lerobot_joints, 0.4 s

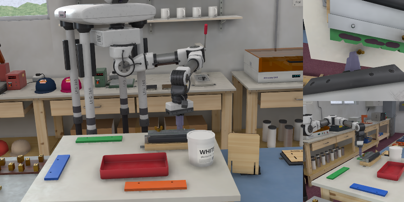R joints -68 96 94 119 87 83 134, 663 63 873, 0 -1 -100, -7 -100 1, 0. Torso joints 622. Camera 1985 -743 1422, -86 44 -26, 46 89 -4
{"j1.pos": -67.7, "j2.pos": 95.6, "j3.pos": 94.2, "j4.pos": 118.6, "j5.pos": 86.7, "j6.pos": 83.5, "j7.pos": 133.6, "grip.pos": 0, "t1.pos": 621.6}

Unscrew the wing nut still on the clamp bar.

{"j1.pos": -67.9, "j2.pos": 96.6, "j3.pos": 92.6, "j4.pos": 118.6, "j5.pos": 85.1, "j6.pos": 84.4, "j7.pos": 133.7, "grip.pos": 36, "t1.pos": 621.7}
